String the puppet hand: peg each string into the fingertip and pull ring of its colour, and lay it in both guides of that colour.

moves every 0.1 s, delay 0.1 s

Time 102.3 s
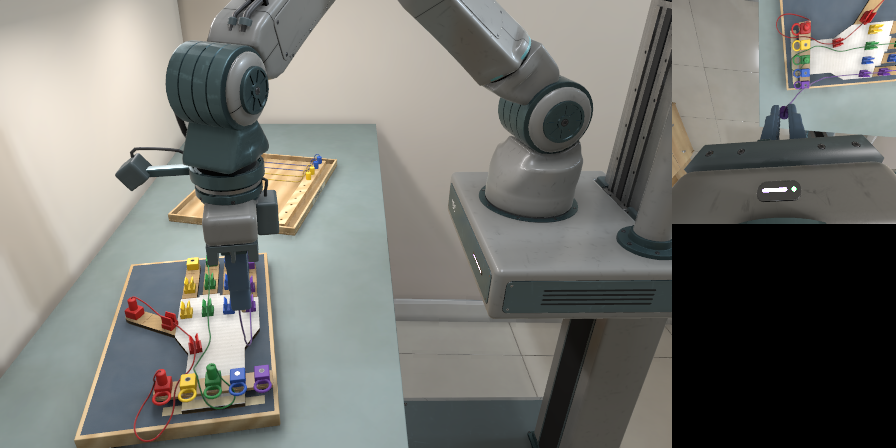C529 R474588367500600500484500599012e515500441

R501515495500494500500
R502528491500490500500e488516493
R502537490500485500500e485521492
R502539496500481500500e485521496
R502535505500478500500
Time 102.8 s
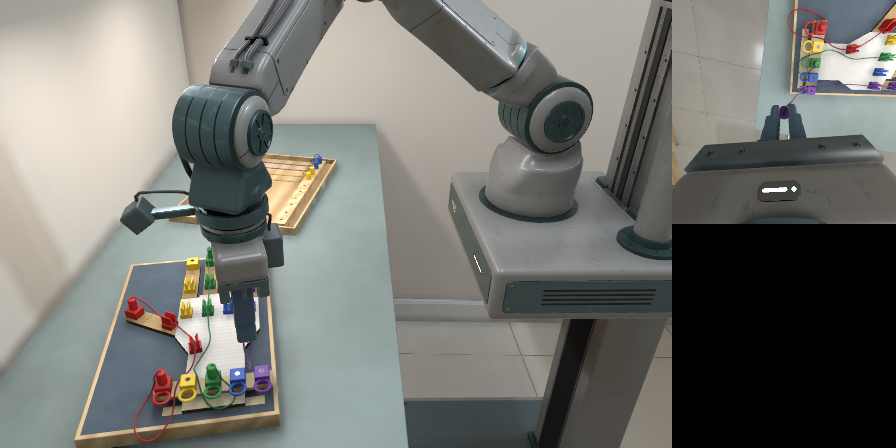C529 R475599364500600500469500595012e511507438

R501525516500476500500
R500516525500475500500
R500510529500474500500
R499510530500476500500
R498512527501483500500e494503523
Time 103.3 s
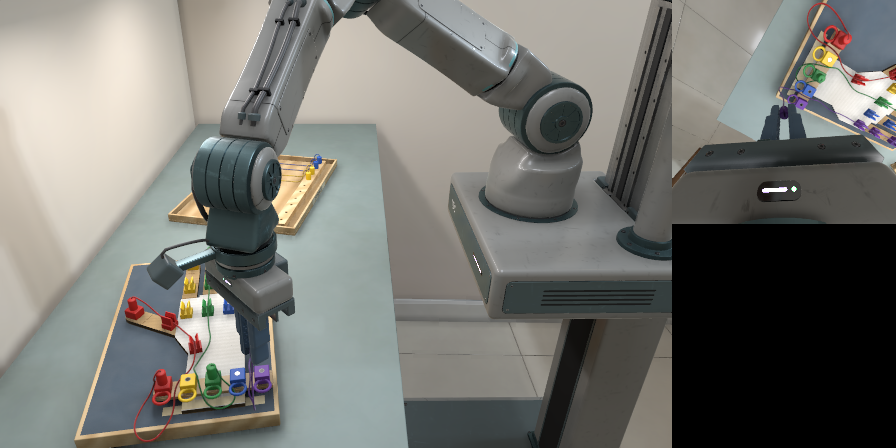C529 R476611373500600500431500572012e506511445

R498513523501490500500
R499513514500495500500
R500511504
R500507500
R500504500
